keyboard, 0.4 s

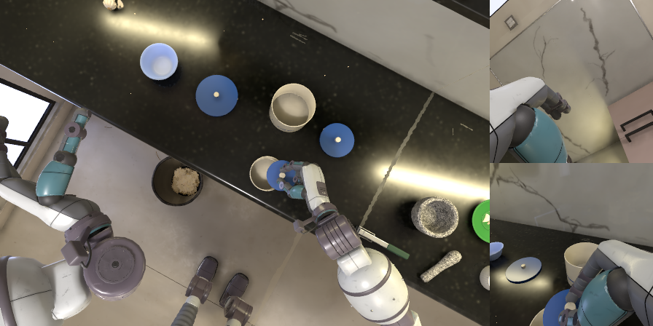R 110 975 23, -55 82 16, 27 0 96, 3, tips 24 40 153, 24 73 155, 9 55 79. L -315 496 92, -4 6 100, 99 -10 4, 119, tips 21 13 152, 30 -130 154, 6 -130 154. Camera 1158, 0 100 6, 100 0 0

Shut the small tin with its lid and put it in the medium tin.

R> a31 f40 w7 x3
